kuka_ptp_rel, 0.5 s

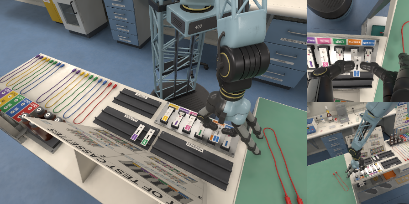R joints 38 37 17 115 -14 28 -49, 611 -233 48, 5 4 -100, 80 60 7, 12, tips 0 -20 158, 30 116 164, 0 15 161, -30 116 164. Torso joints 523. Camera 818 -538 565, -62 22 -75, 40 92 -5

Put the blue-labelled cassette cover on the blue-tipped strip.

PTP_REL {A1 -3.62, A2 1.03, A3 -0.63, A4 -0.87, A5 -0.09, A6 -0.41, A7 3.04}
GRIP(8.6)
